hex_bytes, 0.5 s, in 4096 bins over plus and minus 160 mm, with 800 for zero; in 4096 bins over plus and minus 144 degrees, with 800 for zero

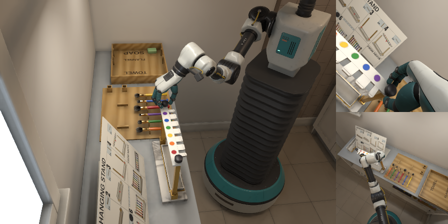R 32 758 872, 1 100 1, -93 1 -37, 27, tips 15 26 124, 24 67 126, 6 68 125, -10 43 56, -22 42 51. Base. Camera 1016, 4 68 73, 100 -6 0

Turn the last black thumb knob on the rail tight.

7F680B7FD7FF7FE4D0C977FE8438018007BF8007FF7CD8038027E08878077E4875800800800
